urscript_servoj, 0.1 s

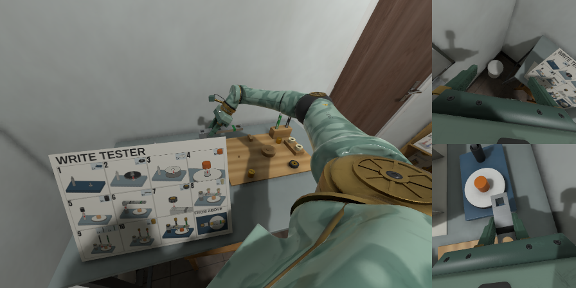R joints 85 66 -88 69 -79 76 -89, 556 -424 97, 29 51 -81, 86 -50 0, 34. L joints 67 119 -17 130 -87 86 0, 320 390 409, 68 -9 -73, -8 -100 5, 110. Torso joints 356. Base. Head -43 41. Camera 122 -58 502, 56 -52 -65, -68 -73 0
servoj([1.4913, 1.1529, -1.5342, 1.2003, -1.3775, 1.3215, -1.5468]) # right
rq_move(177) # right
servoj([1.1659, 2.0810, -0.2963, 2.2735, -1.5128, 1.5065, 0.0071]) # left
rq_move(0) # left
set_torso([0.356])
set_base([0.000, 0.000, 0.0000])
set_head([-0.7460, 0.7088])

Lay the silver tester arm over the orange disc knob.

servoj([1.5276, 1.0654, -1.5269, 1.2202, -1.4276, 1.2962, -1.4126]) # right
rq_move(255) # right
servoj([1.1695, 2.0817, -0.3000, 2.2736, -1.5118, 1.5062, 0.0054]) # left
